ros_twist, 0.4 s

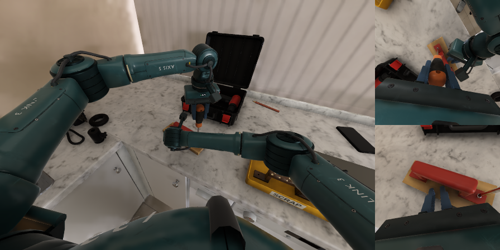R 530 137 34, 67 9 -74, 12 -99 -2, 14. L 518 52 189, 3 1 -100, -34 94 -1, 32. Base. Head 11 43. Camera 109 16 517, 72 15 -68, 20 -98 0

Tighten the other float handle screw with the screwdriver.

right_twist: {linear: {x: 0.000, y: 0.000, z: 0.000}, angular: {x: 0.00, y: 0.00, z: 0.00}}
right_gripper: {position: 0.014}
left_twist: {linear: {x: -0.001, y: 0.000, z: 0.029}, angular: {x: 0.00, y: 0.00, z: -0.06}}
left_gripper: {position: 0.000}
cmd_vel: {linear: {x: 0.000, y: 0.000}, angular: {z: 0.000}}
head: {pan: 0.00, tilt: 0.00}
